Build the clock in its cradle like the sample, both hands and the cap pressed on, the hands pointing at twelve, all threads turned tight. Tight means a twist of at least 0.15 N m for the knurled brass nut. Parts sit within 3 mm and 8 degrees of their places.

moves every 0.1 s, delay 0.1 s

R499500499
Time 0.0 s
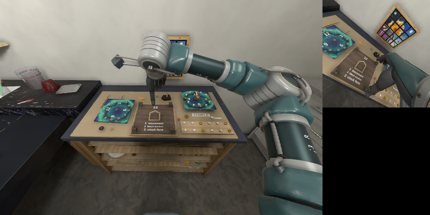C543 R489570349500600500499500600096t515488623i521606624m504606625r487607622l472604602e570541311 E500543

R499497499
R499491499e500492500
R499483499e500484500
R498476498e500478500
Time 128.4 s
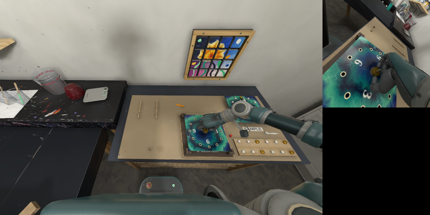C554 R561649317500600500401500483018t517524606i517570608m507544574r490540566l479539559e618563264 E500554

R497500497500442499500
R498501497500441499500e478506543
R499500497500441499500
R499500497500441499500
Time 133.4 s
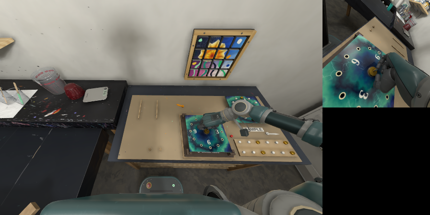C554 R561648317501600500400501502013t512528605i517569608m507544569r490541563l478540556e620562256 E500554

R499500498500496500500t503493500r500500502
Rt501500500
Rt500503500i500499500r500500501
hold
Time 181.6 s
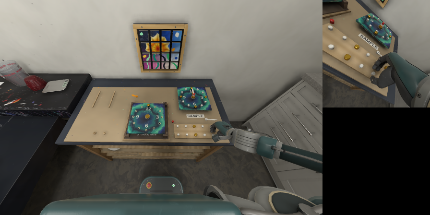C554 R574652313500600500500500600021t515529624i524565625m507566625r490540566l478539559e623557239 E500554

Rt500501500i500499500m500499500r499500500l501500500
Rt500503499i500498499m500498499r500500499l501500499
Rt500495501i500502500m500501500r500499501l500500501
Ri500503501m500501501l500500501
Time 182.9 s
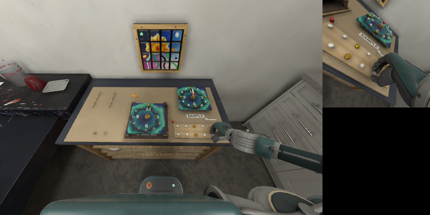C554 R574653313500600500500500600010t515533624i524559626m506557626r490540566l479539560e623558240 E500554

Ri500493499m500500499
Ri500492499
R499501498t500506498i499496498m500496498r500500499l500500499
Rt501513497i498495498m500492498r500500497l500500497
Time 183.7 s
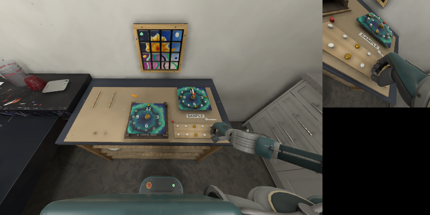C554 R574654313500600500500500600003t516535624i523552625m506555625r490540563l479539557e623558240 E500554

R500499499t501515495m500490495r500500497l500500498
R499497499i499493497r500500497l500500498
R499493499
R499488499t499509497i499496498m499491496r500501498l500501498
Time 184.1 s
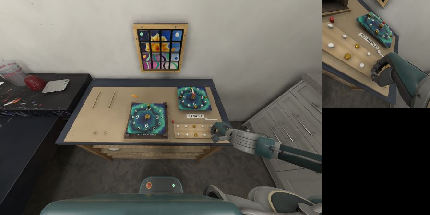C554 R574653313500600500500500600003t516535624i524552625m507555625r490540559l479540554e623558239 E500554

R494487501
R485489506r499501498l500501498
R474490513t499510497i499496499m500492496r499501499
R465489519
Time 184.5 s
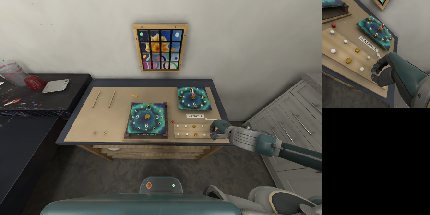C554 R569648316500600500500500600004t516534624i523553625m506554625r490541557l478541551e623559241 E500554

R454489523r500502499l500501499e493524540
R444491528e487529554
R438492531e479531563
R436492533t499512497m499491496e471531565
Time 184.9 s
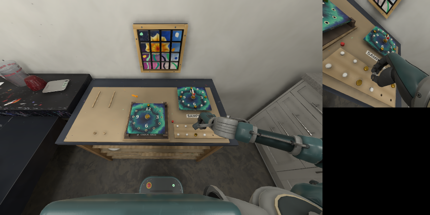C554 R548644327500600500500500600004t516534624i523552625m507554625r490543556l478542550e617571262 E500554

R436491533e465527563
R436492532t499513496m499491495e460523560
R436491532e453519557
R435492532e449515553
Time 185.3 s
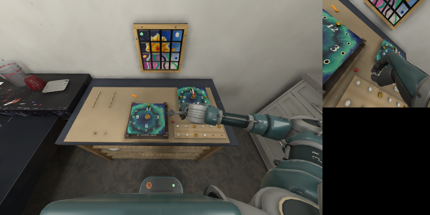C554 R522641340501600500500500600004t516535624i523552625m506554626r490543556l478542550e600581287 E500554

R437492532m500490495e446511547
R439494530t499513495e446508540
R446498527t499515495i499495498m499489494
R454502522
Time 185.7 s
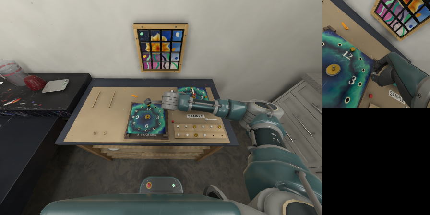C554 R498639353501600500500500600004t516535624i524552625m507555626r490543556l478542550e579585304 E500554

R465504517m498488494
R476504511
R486503506
R494501502
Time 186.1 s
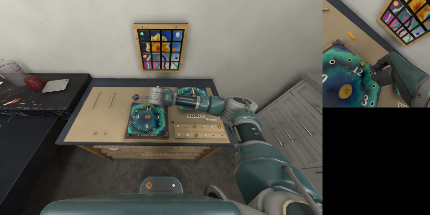C554 R488640358501600500500500600002t516536624i524552625m505554625r490543556l478542550e569586308 E500554

R498500500
hold
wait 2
R499502499
R499504500t497514495i499496498m501488493
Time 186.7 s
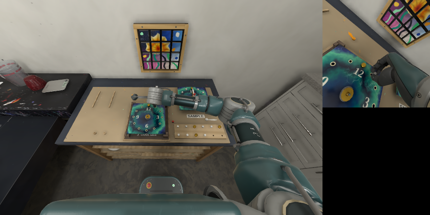C554 R487640359501600500500500600002t516536624i524552625m504554625r490543556l478542550e567587309 E500554

R499505500
R500505499
R499505498i499497499
R499504499
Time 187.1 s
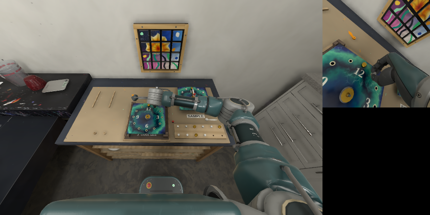C554 R487642359501600500500500600003t515535624i524551624m507555626r490543556l478542550e567588309 E500554

R499504499
R499504499
hold
hold
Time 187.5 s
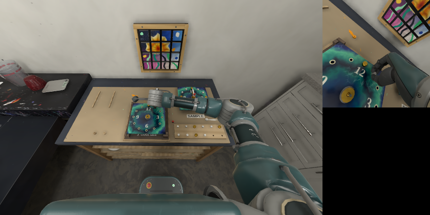C554 R487644359501600500500500600003t515535624i524552625m507555626r490543556l478542550e567589308 E500554

hold
Rt498514495i499498499
Rt499511496m499490494
Rt499504499i500499500m499496498
R499500499t500499500i500501500m500501500
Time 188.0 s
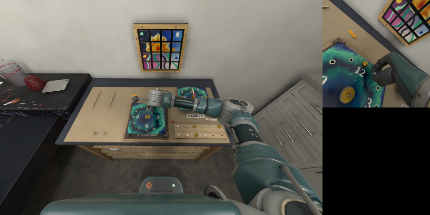C554 R487644359501600500500500600004t515535624i524552625m507556626r490543556l478542550e567589308 E500554

Rt500499500i500501500m500501500
R499501499t500498500i500502500m500502500
Rt500498500i500502500m500502500e500497501
Rt500495500i501508500m500507500r500499501l500499501
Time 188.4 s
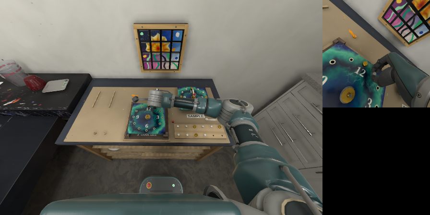C554 R487645359501600500500500600008t515532624i524554625m507557626r490543556l478542550e567589308 E500554

Rt500489500i500513500m500514500r500499502l501497503
R499499499m500514499r500498506l500499504
R499496499t500492500i499507500m500511499r500499504l500499503
R499492499i499503501m500502500l501499505
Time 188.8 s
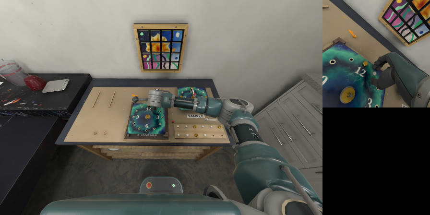C554 R487645359501600500500500600031t515523624i524566625m507571625r490541560l478540554e567588308 E500554

R499489499t500501501m500497501r500498503l501499504
R501488498t500504500r500498503l501500504
R507491494m500497500r500499503l500500502
R515496489
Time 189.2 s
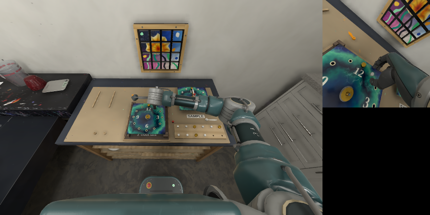C554 R487641358501600500500500600030t515523624i523568626m507570625r490539564l479539559e568587309 E500554

R525501483r500501501
R533503478r500501501e534497484
R542504473r500501501
R548505469
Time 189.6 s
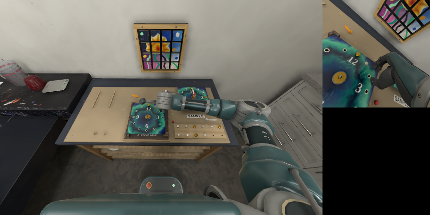C554 R499641351500600501500499600029t515525624i523568626m507569625r490540565l478539559e578586304 E500554

R552506466
R553507465e549489458
R554507464e548484454
R554507465
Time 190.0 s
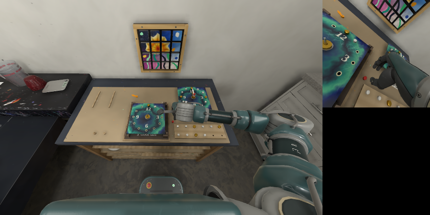C554 R523644336500600501500499600029t515525624i523568626m507569625r490540566l478539559e602582285 E500554

R554507465
R553506465
R550506467
R546505470
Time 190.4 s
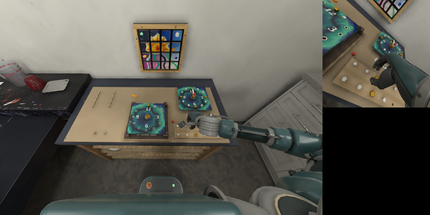C554 R545647323500600501500499600028t515525624i523568626m507569625r490540566l478539559e617573262 E500554

R539504475
R531503480
R522503485
R514502489
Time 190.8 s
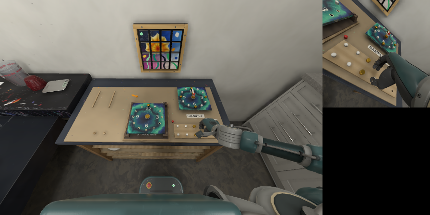C554 R559648314500600500500500600028t515525624i523568626m507569625r490540566l478539559e622564247 E500554

R507501494
hold
hold
hold
hold
